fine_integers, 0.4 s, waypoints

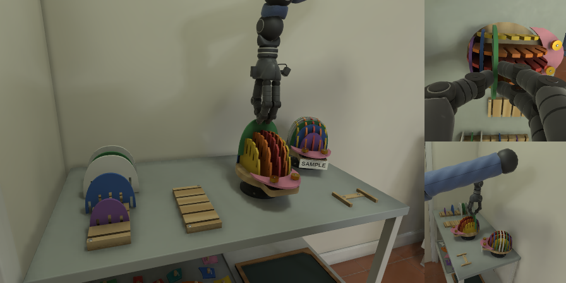R 670 -278 1037, -5 4 -100, -86 51 7, 0, tips 0 -12 176, 15 10 178, -15 11 178. Camera 266 432 1216, 62 -72 -32, -75 -66 5
66973,-27757,103711,15391,-27040,-942,0,0,-1161,17648,1517,1039,17849,-1517,1099,17785

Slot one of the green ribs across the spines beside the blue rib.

66965,-27780,101935,15388,-27033,-965,0,0,-913,17499,1517,844,17750,-1517,904,17686
